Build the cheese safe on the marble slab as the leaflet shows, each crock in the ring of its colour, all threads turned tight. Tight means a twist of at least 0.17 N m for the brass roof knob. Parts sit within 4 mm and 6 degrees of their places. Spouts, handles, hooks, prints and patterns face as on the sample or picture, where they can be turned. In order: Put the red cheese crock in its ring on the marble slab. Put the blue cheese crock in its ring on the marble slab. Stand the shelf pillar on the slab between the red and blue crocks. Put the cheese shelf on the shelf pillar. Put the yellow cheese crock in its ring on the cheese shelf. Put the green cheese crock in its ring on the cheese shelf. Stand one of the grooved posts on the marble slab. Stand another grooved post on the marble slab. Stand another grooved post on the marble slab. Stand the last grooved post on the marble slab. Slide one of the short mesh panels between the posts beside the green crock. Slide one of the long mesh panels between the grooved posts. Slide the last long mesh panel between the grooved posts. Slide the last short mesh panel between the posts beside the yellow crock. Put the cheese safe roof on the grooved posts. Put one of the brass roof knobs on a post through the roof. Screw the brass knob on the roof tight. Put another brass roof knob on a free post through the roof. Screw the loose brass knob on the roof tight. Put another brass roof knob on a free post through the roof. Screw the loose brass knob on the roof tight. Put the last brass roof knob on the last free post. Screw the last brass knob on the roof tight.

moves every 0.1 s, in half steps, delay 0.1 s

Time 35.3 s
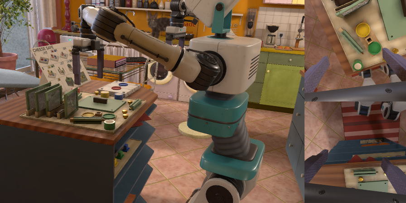C519 R529561586500600500451500413128e585507634 L438573533500600500549500587128e468511464

hold
R500494500 L500494500
R500480500e500482500 L500480500e500482500
R500464500e500464500 L500464500e500464500
R500458500e500456500 L500458500e500456500
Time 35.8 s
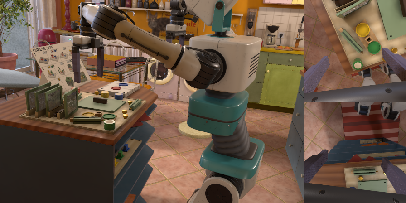C519 R529556586500600500451500413128e585503634 L438568533500600500549500587128e468507464

R500462500e500458500 L500462500e500460500
R500470500e500466500 L500470500e498466499
R500486500 L500486500
hold
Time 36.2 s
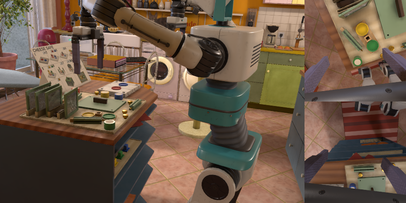C519 R529550586500600500451500413128e585496634 L438562533500600500549500587128e468500464

hold
hold
hold
hold
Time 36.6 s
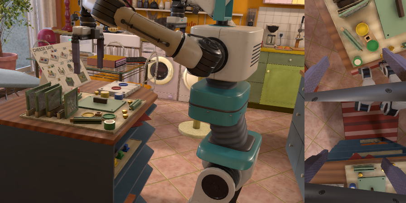C519 R529550586500600500451500413128e585496634 L438562533500600500549500587128e468501464

B500500493
B500500480
B500500465
R503500503 L502500504 B500500452
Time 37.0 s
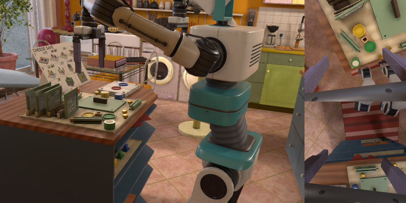C519 R534550588500600500446500416128e593496633 L440562541500600500554500584128e465501471

B500500441
B500500434
B500500431
B500500431
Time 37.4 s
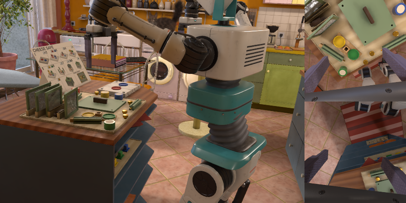C519 R551550596500600500430500428128e618497628 L449562568500600500569500572128e460501494

B500500435
B500500442
B500500452
B500500464
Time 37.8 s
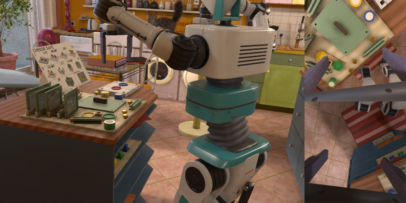C519 R568550600500600500419500442128e639497619 L463562591500600500581500558128e460501516

B500500479
L498500499
R497500500 L497500497 B501500500
B503500501
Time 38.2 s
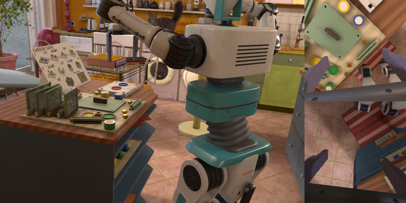C519 R571550600500600500416500445128e643497617 L466562595500600500583500555128e460501520

B505500500
B506500500
B507500500
B508500500
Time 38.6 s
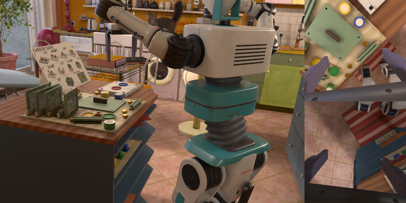C519 R569550602500600500416500445128e641496619 L464562597500600500583500555128e459501522

B509500500
B510500500
B510500500
B510500500
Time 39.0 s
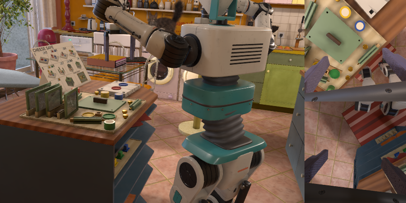C519 R567550606500600500417500445128e639496623 L462562601500600500583500555128e457501526

B509500500
B508500500
B507500500
B507500500
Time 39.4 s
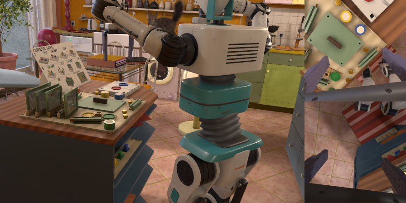C519 R565550609500600500417500445128e637496625 L460562604500600500583500555128e455501528

B505500500
B504500500
hold
hold
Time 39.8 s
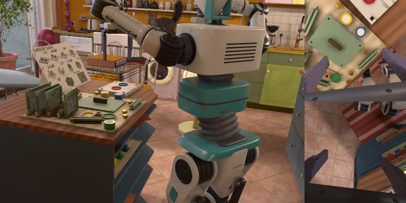C519 R564550611500600500417500445128e636496628 L459562605500600500583500555128e453501531

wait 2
B501500500
hold
B502500500
B503500500
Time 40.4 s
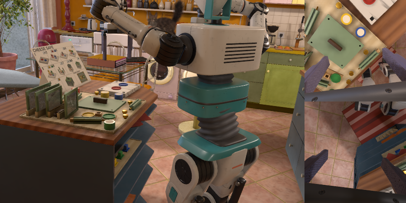C519 R564550611500600500417500445128e636496628 L458562606500600500583500555128e453501531

hold
B503500500
B504500500
B504500500
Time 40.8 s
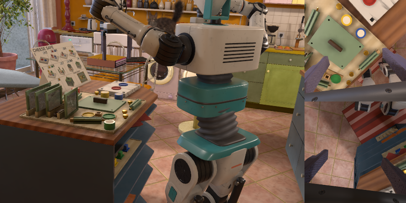C519 R563550612500600500417500445128e635496629 L458562607500600500583500555128e452501532

B503500500
B503500500
B504500500
B505500500
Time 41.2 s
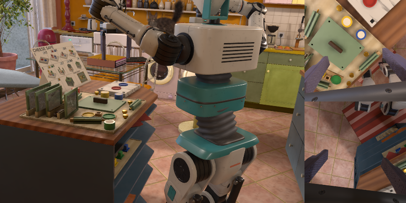C519 R562550613500600500417500445128e634496630 L457562608500600500583500555128e452501533

B505500500
B505500500
B505500500
B505500500
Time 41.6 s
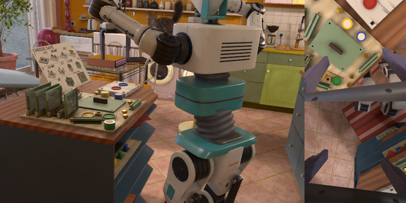C519 R561550615500600500417500445128e633496632 L456562610500600500583500555128e450501535

B505500500
B505500500
B505500500
B505500500
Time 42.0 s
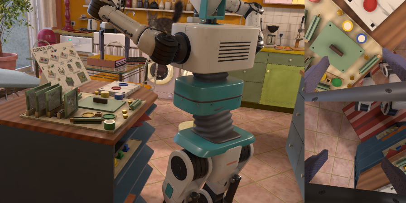C519 R560550617500600500417500445128e632496634 L454562612500600500583500555128e449501537

B505500500
B505500500
B505500500
B505500500
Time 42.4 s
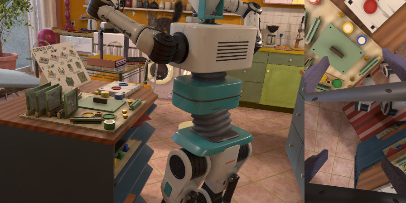C519 R559550619500600500417500445128e631496636 L453562613500600500583500555128e448501539

B506500500
B505500500
B505500500
B505500500
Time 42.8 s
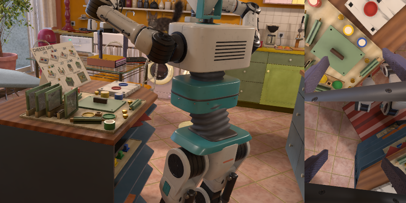C519 R557550621500600500417500445128e629496638 L452562616500600500583500555128e447501541

B505500500
B504500500
B504500500
B504500500
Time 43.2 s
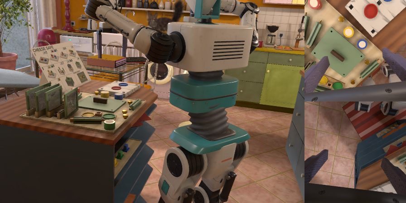C519 R556550623500600500417500445128e628496640 L451562617500600500583500555128e445501543

B504500500
hold
B503500500
hold
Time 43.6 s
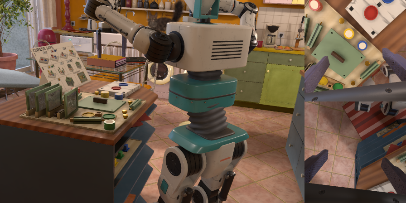C519 R555550624500600500417500445128e627496641 L450562619500600500583500555128e445501544

B503500500
hold
B502500500
hold
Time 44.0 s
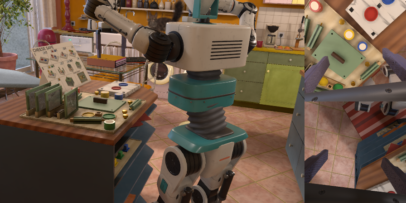C519 R555550625500600500417500445128e627496642 L449562619500600500583500555128e444501545

B501500499
hold
hold
B501500501
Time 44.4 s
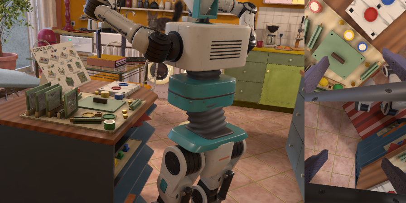C519 R555550625500600500416500445128e627496642 L449562620500600500584500555128e444501545

B503500501
B505500500
B506500499
R500500500 B507500500
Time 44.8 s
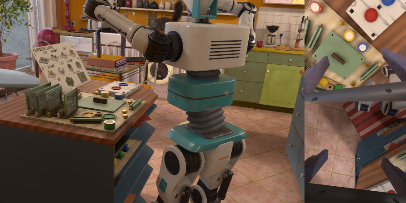C519 R554550626500600500416500445128e626496643 L449562621500600500583500555128e443501546

B509500500
B510500500
B509500500
B509500500
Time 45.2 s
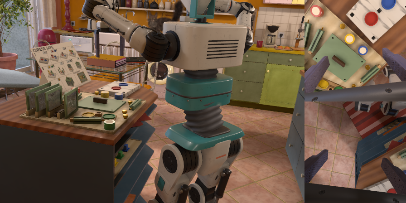C519 R552550629500600500416500445128e623496647 L446562624500600500583500555128e441501550

B508500500
B507500500
L500500500 B505500500
hold
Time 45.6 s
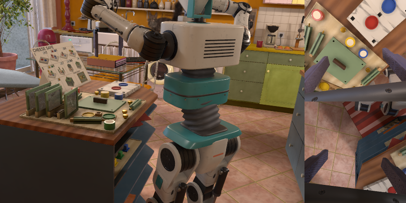C519 R550550632500600500416500445128e622496649 L444562627500600500583500555128e439501553

B501500501
B500500505
B500500512
B500500520
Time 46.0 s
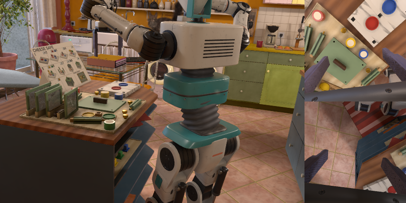C519 R549550633500600500417500444128e620496651 L443562626500600500583500556128e439501551

L498500499 B500500528
R498500499 B500500535
L498500499 B500500542
B500500548
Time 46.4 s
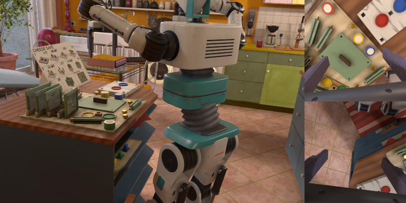C519 R540550631500600500423500437128e607496657 L436562615500600500577500564128e438501538

B500500554
L500500497 B500500560
R497498500 B500500565
B500500569
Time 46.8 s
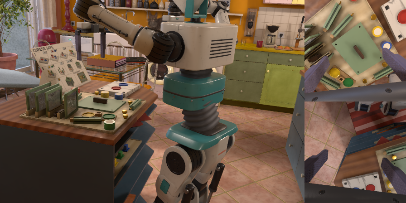C519 R524550627500600500435500424128e585496664 L424562592500600500565500576128e440501516

B500500572
B500500576
B500500579
B500500580
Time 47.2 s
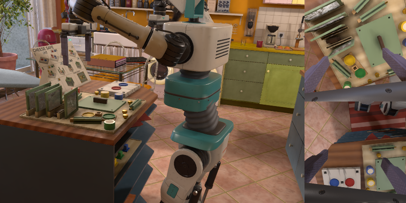C519 R505550617500600500454500411128e555496666 L416562560500600500546500589128e449501489

B500500580
B500500581
B500500581
B500500580
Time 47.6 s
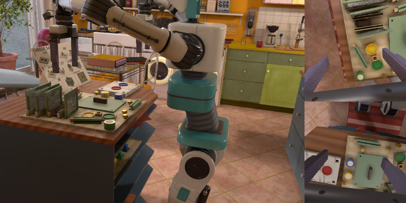C519 R487550601500600500478500403128e523496662 L415562524500600500522500598128e465501463

B500500577
B500500575
B500500571
B500500567
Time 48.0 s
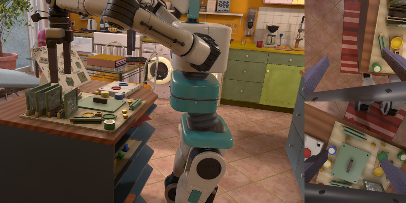C519 R475550582500600500502500400128e496496650 L423562491500600500498500600128e486501444

B500500563
B500500558
R502500501 B500500552
B500500546
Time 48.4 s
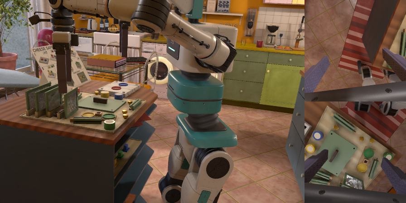C519 R468550566500600500521500402128e477496637 L435562466500600500479500598128e504501432

L499500502 B500500539
B500500532
B500500525
B500500517
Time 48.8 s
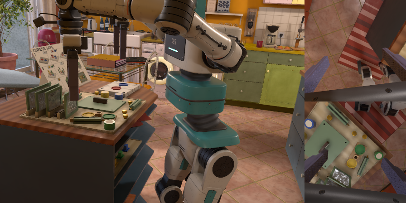C519 R466550555500600500532500405128e467496629 L444562452500600500468500595128e516501428

R500500503 L499500502 B500500509
hold
hold
hold
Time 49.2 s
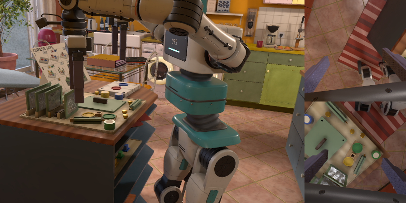C519 R466550554500600500534500406128e466496627 L446562450500600500466500594128e517501427

L500500500
hold
hold
R492506509500502500500 L514498496
R482514522500506500500 L529494490
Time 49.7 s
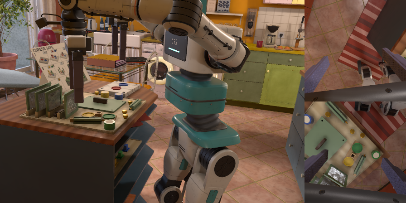C519 R465550554500600500534500406128e466496627 L446562450500600500466500594128e517501427

R470526537500512500500 L552486483
R456536552500516500460 L576482476
R447544563500518500460 L591480470
R442548569500520500460e523542552 L599478467
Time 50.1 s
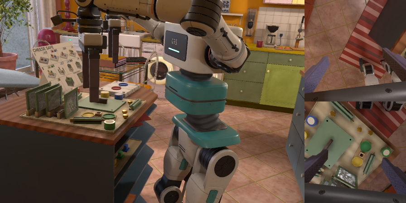C519 R456558565501600500522499403125e468506638 L462559444499600500466500594128e532500417

R439550569502522501460 L602476466
R439550569502522501460 L603476468
R438550571502522501500 L604478466e591514470
R438548571502522501500 L603476465e591520476
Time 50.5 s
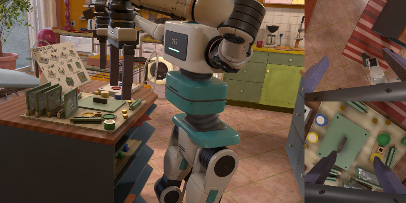C519 R442569581501600500506500400069e474515648 L485554437499600500466500594128e553502408

R439548572502522501500 L602476466e586530479
R438548571500522503500 L602478466e582536484
R438550568500522503500 L595478469
R439550569502522501500 L584480473
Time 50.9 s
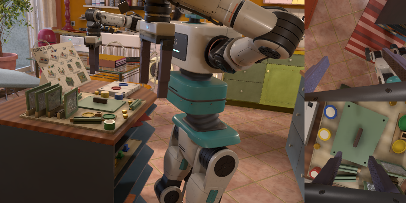C519 R429580597501600500489500401063e478521653 L507549430499600500466499594128e572510404

R438548571502522501500 L560486479e544522500
R436548569500520503500 L538492487e530504504
R436550569500520503500 L518496494e517496504
R436550569502522501500
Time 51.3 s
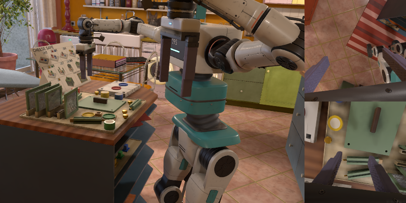C519 R415591613501600500472500404063e478524653 L516547427499600500466500594128e580514404

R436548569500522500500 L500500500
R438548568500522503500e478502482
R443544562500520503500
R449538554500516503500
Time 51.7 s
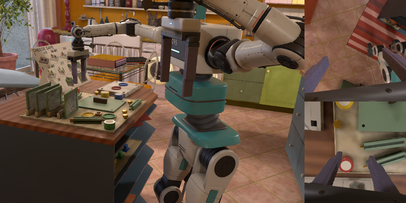C519 R402602628501600500457500410063e473526649 L516547427500600500466500594128e579513405

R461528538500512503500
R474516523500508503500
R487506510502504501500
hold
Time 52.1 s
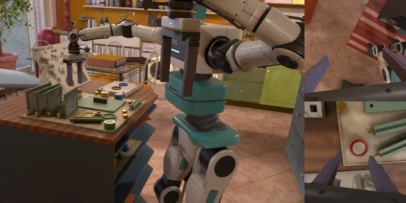C519 R397607635500600500451500413063e470527646 L516547427500600500466500594128e579513405

hold
hold
R505500494
R510500488
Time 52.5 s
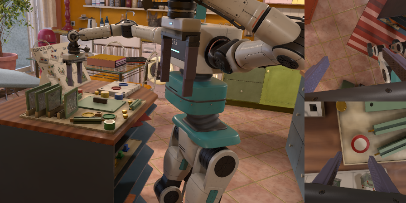C519 R397607634500600500451500413063e470527646 L516547427500600500466500594128e579513405

R517500483
R522498476
R519498479
R514498486
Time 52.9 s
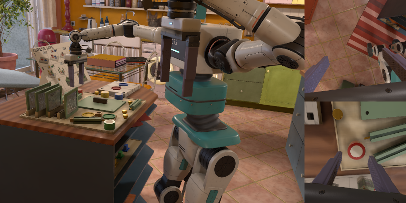C519 R401606630500600500451500413063e473527649 L516547427500600500466500594128e579513405

hold
R503500497
hold
hold
R500504500
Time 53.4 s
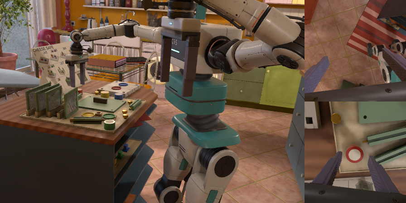C519 R402606629500600500451500413063e473527649 L516547427500600500466500594128e579513405

R502510501
R502522501
R502534501
R500538500
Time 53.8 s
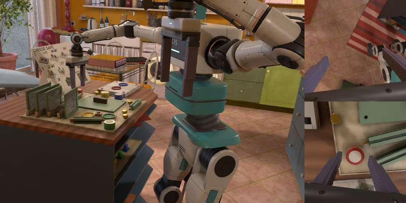C519 R402611629500600500451500413063e473528649 L516547427500600500466500594128e579513405

R500536500
R500526500
R500514500
R500506500
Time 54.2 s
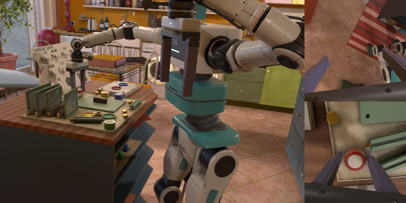C519 R402617629500600500451500413063e472530649 L516547427500600500466500594128e579513405

hold
hold
R499500502499500502474
hold
